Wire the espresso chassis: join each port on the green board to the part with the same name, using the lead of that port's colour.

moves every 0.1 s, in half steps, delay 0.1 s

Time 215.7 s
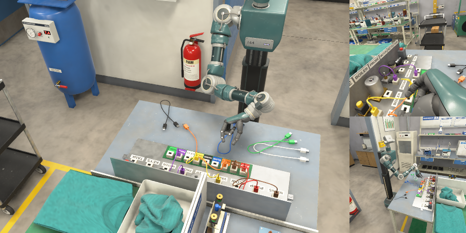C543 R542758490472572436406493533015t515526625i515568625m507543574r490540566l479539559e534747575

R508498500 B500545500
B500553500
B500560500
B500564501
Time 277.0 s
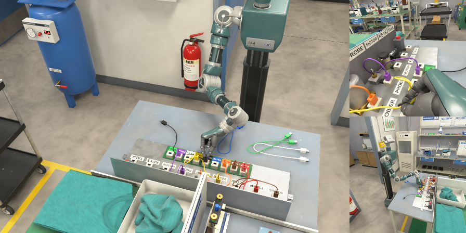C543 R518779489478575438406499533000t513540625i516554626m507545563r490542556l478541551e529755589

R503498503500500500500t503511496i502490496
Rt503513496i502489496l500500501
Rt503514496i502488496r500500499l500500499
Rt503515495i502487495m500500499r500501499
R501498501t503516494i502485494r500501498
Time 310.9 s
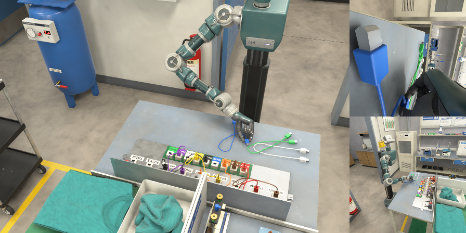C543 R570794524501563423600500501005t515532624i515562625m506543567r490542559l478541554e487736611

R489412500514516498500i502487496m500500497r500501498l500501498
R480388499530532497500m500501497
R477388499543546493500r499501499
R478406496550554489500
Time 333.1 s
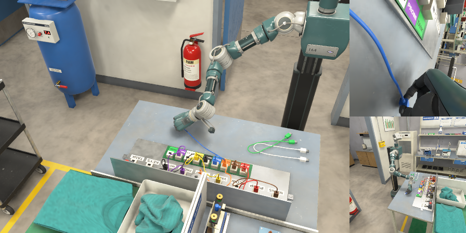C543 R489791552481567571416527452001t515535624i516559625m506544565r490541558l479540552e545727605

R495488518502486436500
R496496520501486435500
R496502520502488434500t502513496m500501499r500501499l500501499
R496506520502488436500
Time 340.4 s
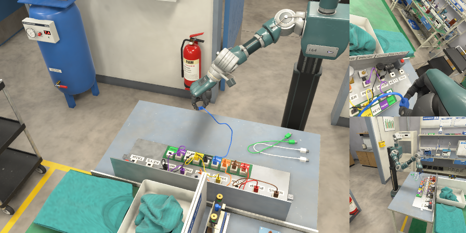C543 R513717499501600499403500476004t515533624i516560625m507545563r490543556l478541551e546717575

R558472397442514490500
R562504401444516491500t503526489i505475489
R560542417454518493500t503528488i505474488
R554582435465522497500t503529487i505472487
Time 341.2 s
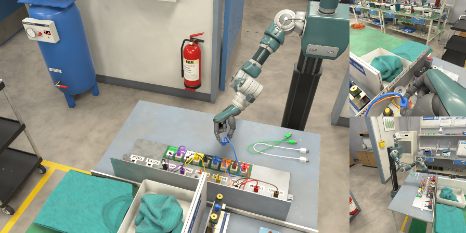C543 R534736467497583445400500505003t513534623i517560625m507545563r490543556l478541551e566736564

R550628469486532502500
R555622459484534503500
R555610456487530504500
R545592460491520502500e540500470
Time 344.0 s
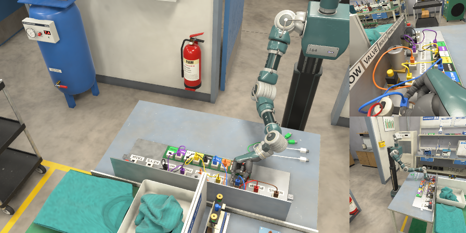C543 R549781455472574439411505546003t513535623i516561625m507545563r490543556l478541551e591746555

R497500497
hold
R501502501
R503504500
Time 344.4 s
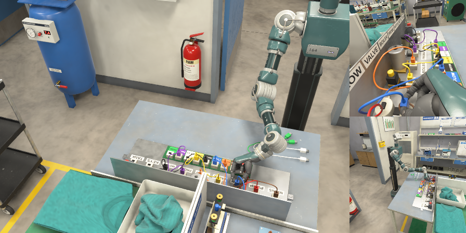C543 R548781454472574439411505546003t513535623i516561625m507545563r490543556l478541551e591746554

R504508502
R503512503
R503512503
hold
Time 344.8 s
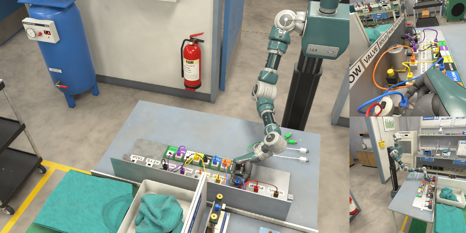C543 R548782454472574439411505546003t514535623i516561625m507545563r490543556l478541551e591746554

hold
R503512503t506534484i507466482
R504514502t506536483i507464481
R503516503t506536482
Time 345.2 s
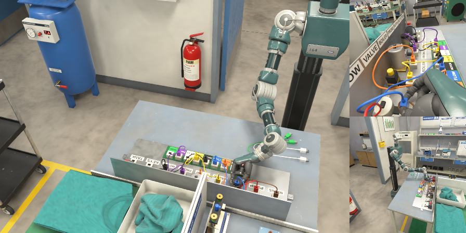C543 R548782454472574439411505546003t514535623i516560625m507545563r490543556l478541551e591746554

R504518502
R503518503
R503518503
R503518503
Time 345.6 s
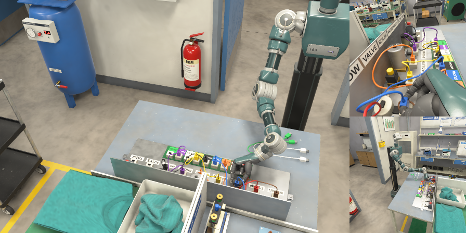C543 R548783454472573438411505546003t514535623i516561625m507545563r490543556l478541551e591746554

hold
hold
R504524502504500502500
R506530503505500506500
R506534503505500506500
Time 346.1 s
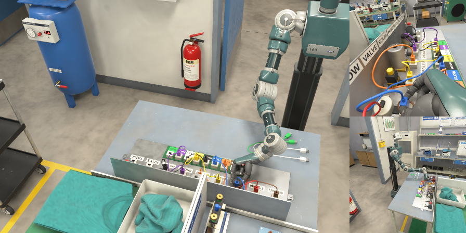C543 R548783454471573439411503546003t515535623i516561625m507545563r490543556l478541551e591746554

R506536503506502503500
R506530503
R504530504
hold
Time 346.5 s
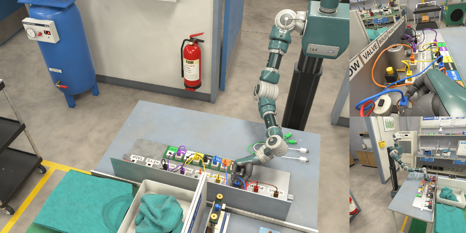C543 R549784454468573440411499546003t515535623i516561625m507545563r490543556l478541551e592745553

hold
R503514503
R501500501
R500494500
R503492500
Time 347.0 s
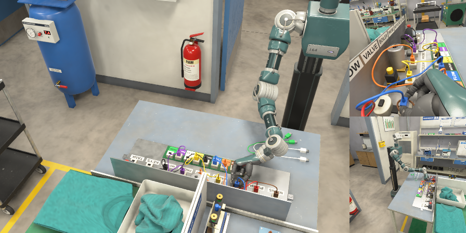C543 R549784454469574441411500546003t514535623i516561625m507545563r490543556l478542551e592745553

hold
hold
hold
Rt505526489i505472487m500500502r500500502l500499501
Rt503506497i502491496m500500504r500497504l501497503
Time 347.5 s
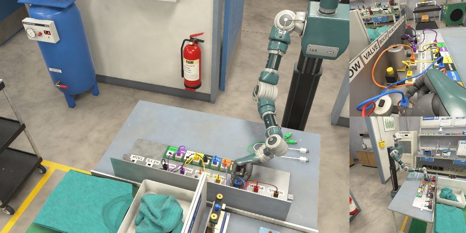C543 R549784454469574441412500547003t513535623i516561625m507545563r490543556l478542551e592746554

R501494501t502492501i500505500m500499509r500498508l501498507
Rt502490501i499507500l501498507
Rt502490501i499507500l501499506
Rt500495501i499504500m499500502r500500502
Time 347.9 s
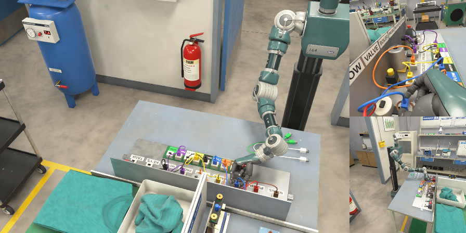C543 R548783454469574441411500547012t515528624i516567625m507543572r490540564l478539558e592745554

Rt500499500i499500500m499500502r500500502l501500503
R503498503
R505490506t500501500i500499500
R508480512m500500501
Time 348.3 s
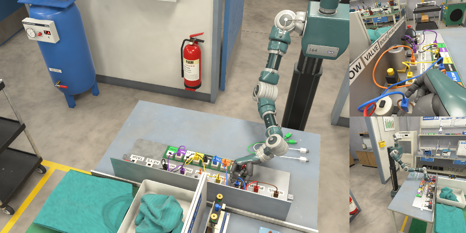C543 R549783454469574441412500547016t515525624i515568625m506543574r490541566l479539561e592745553

R509462516e487506512
R510444520e482504513
R513422523l500500499
R514410525
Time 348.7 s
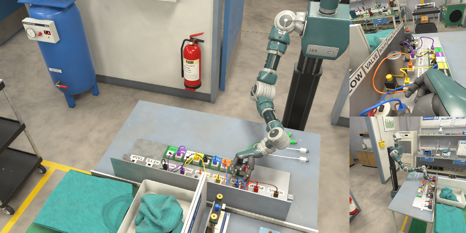C543 R550772458469574441412500547015t515525624i515568625m506543574r490541567l479539561e589747557

R513412521l500500498
R511428515
R505456509
hold
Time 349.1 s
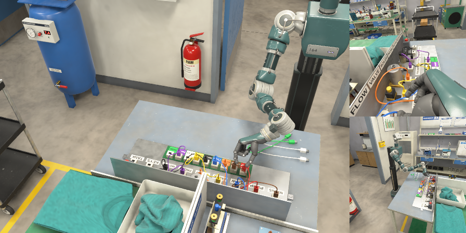C543 R552758461469574441412500547015t515525624i515568625m506543574r490541566l479539560e588747557

hold
hold
B500499500
B500494500
B500484500
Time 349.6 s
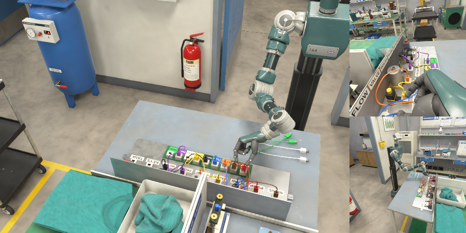C543 R552757461469574441412500547015t515525624i515568625m506543574r490541566l479539560e588746557

B500473500
B500462499
B500454499
B500448499
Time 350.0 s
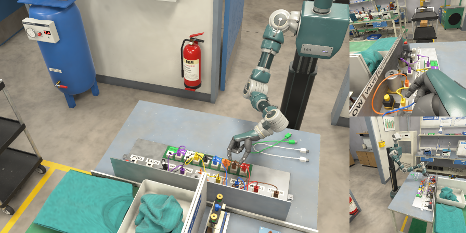C543 R544757464468574441412500547015t515525624i515568625m506543574r490541566l479539560e579746560

B500447499
B500448498
R506498500 B500451499
B500457499
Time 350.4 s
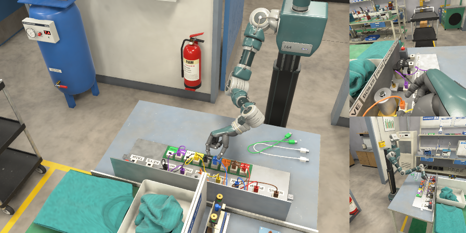C543 R522757472468574441412500547015t515525624i515568625m506543574r490541566l479539560e559746567

B500466500
B500476499
B500488500
hold
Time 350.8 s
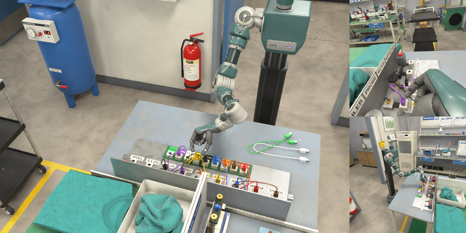C543 R507757477468574441412500547015t515525624i515568625m506543574r490541566l479539560e544746572

hold
hold
hold
hold
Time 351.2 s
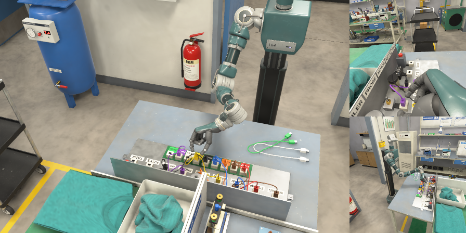C543 R508757476468574441412500547015t515525624i515568625m506543574r490541566l479539560e544746572

hold
hold
hold
R503486503500484500500t500497500i500503500
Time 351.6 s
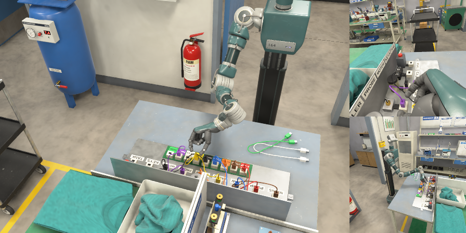C543 R507757477468574441412500547015t515525624i515568625m506543574r490540566l479539560e544746572

R505472506500466500500t500496500i500504500
R515458513503444500500
R533454519504428502500e440508565
R547458522506420500500e436500569
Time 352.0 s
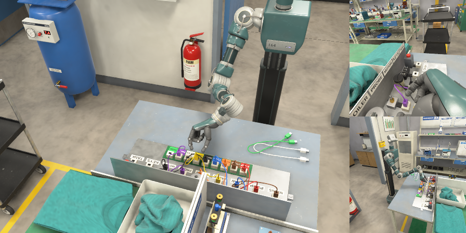C543 R509753477482575436404500528021t515522625i515572625m506543574r490540566l479539560e539748578

R556468522507418502500e438494565
R560476521508418503500e441486557
R563484521508418503500e443478550
R564490520510418505500e444470540
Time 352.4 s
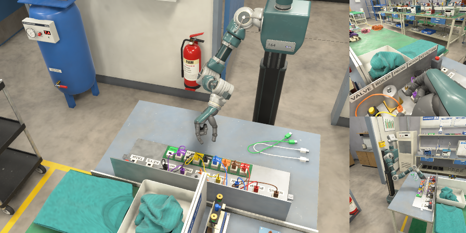C543 R520746482517578440404499472021t515521625i515572625m506543574r490540566l479539560e526747591

R566494519510418508500
R566496519509418510500
R569500519509420510500
R569502519509420513500
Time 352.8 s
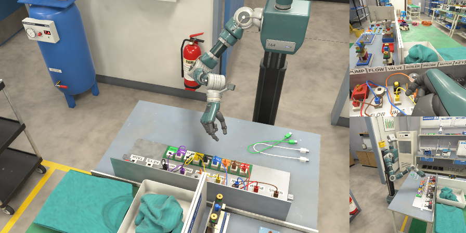C543 R534745487541583463434499424021t515521625i515572625m506543574r490540566l479539560e516741598

R570504517508420515500
R569504519505420517500
R571506519503420519500
R573508520499420520500
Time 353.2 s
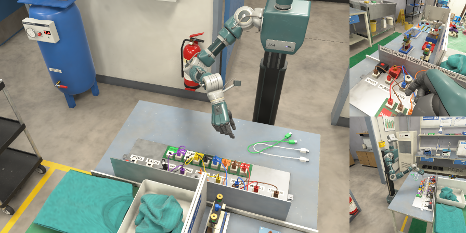C543 R547746492545589493485500401021t515521625i515572625m506543574r490540566l479539560e512735594

R573510520496422522500
R571512522493422522500
R573510523490422522500
R574512525486422521500
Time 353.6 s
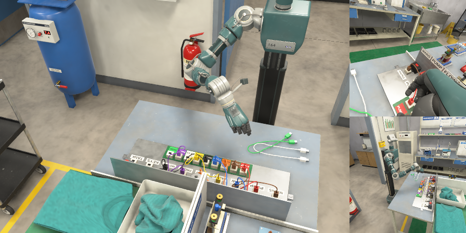C543 R561748496530595512539500408021t515521625i515572625m506543574r490540566l479539560e514732585

R572514526483424520500
R572518526479424519500
R571518527477424516500
R569520529474424513500
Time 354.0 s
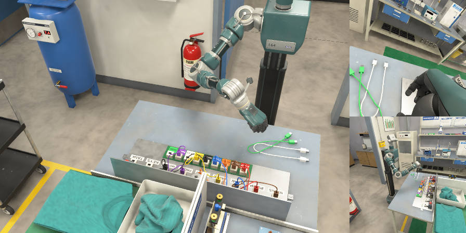C543 R575752501509599512581500442021t515521625i515572625m506543574r490540566l479539560e518731577

R567522529471424510500
R567524529470424506500
R564524528469426501500
R562528530468426497500
